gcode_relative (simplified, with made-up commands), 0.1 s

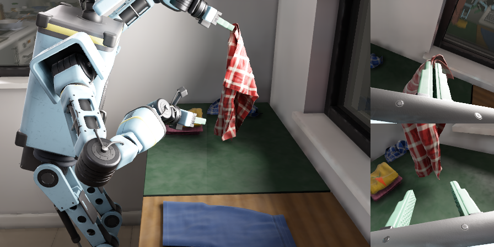R 415 -122 1008, 63 67 -39, 73 -69 0, 60. L 556 54 1299, 85 17 -50, 20 -98 0, 2. Base. Camera 301 -1441 1533, 6 92 -38, 100 -6 0

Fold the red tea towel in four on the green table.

T1 G91 G1 X-0.7 Y0.8 Z0.0 A0.2 B-0.4 C-0.4 S60.1
T2 G91 G1 X0.6 Y-0.5 Z-4.5 A0.0 B0.0 C1.2 S0.0
